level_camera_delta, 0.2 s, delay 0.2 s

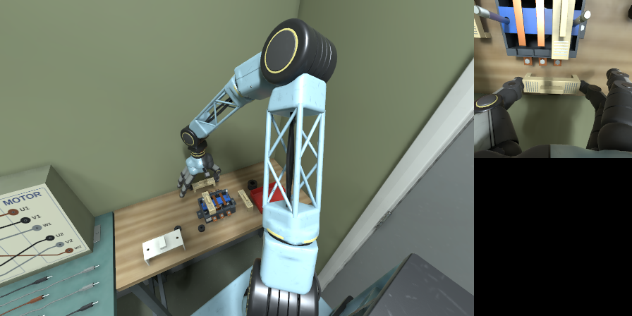R -159 713 636, -1 100 1, -91 -1 -41, 100, tips 0 -65 176, 30 105 172, 0 58 178, -30 103 173. Camera 1648, 0 66 75, 100 0 0

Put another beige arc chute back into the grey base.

R514452472499544500485t500517500i500491504m500474497r500491503
